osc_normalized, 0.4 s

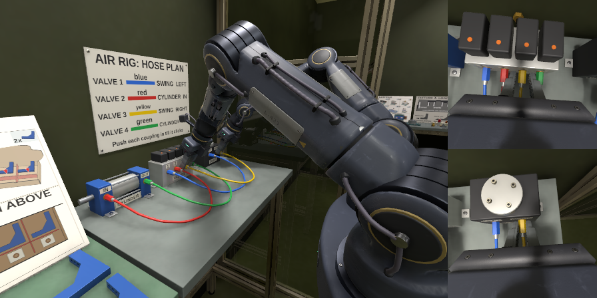R 653 -273 60, 53 0 -85, 0 -100 0, 13. L 653 -49 60, 53 -1 -85, -1 -100 0, 25. Base. Camera 140 531 320, 50 -83 -26, -85 -52 1

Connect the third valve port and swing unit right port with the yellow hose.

[-0.007, 0.001, 0.016, 0.000, 0.000, 0.000, 0.54, -0.007, 0.003, 0.016, 0.000, 0.000, 0.000, 0.54, 0.000, 0.000, 0.000]
